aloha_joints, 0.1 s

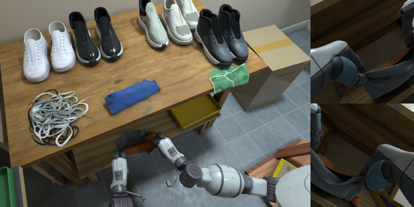R joints 59 13 -55 113 -52 -57 64, 738 134 479, 74 11 -67, 66 9 75, 0, tips 22 46 155, 31 64 155, 6 63 153. L joints 29 42 -1 119 10 -11 30, 740 325 479, 72 -19 -67, -65 16 -75, 0, tips 22 -50 154, 30 -70 155, 6 -66 155. Torso joints 90. Base. Camera 342 345 1495, 50 -25 -83, -43 -90 1
[0.512, 0.739, -0.018, 2.074, 0.172, -0.186, 0.531, 0.00, 0.022, -0.050, 0.154, 0.030, -0.070, 0.155, 0.006, -0.066, 0.155, 1.037, 0.227, -0.968, 1.976, -0.899, -1.001, 1.117, 0.00, 0.022, 0.046, 0.155, 0.031, 0.064, 0.155, 0.006, 0.063, 0.153, 0.090, 0.000, 0.000, 0.000]

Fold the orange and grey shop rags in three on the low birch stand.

[0.505, 0.753, -0.003, 2.125, 0.179, -0.237, 0.538, 0.00, 0.024, -0.069, 0.147, 0.030, -0.057, 0.151, 0.006, -0.060, 0.152, 1.045, 0.234, -0.961, 2.029, -0.853, -1.034, 1.058, 0.00, 0.024, 0.069, 0.147, 0.029, 0.049, 0.150, 0.006, 0.059, 0.151, 0.090, 0.000, 0.000, 0.000]
